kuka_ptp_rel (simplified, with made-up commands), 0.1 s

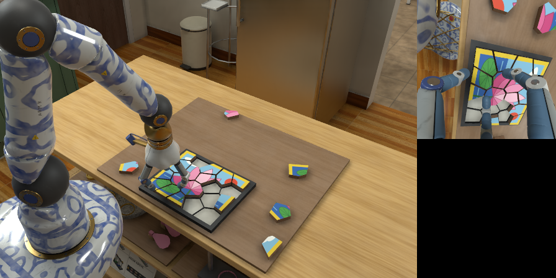R joints 58 5 35 142 8 30 -12, 326 -107 64, 13 9 -99, 94 -32 9, 67, tips 0 -43 147, 36 20 147, -35 20 147. Torso joints 504. Base. Camera -230 -684 828, 62 48 -62, 60 -80 -2

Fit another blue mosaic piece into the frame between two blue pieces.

PTP_REL {A1 -5.60, A2 -0.07, A3 1.26, A4 0.04, A5 -4.07, A6 0.23, A7 17.57}
GRIP(74.8)
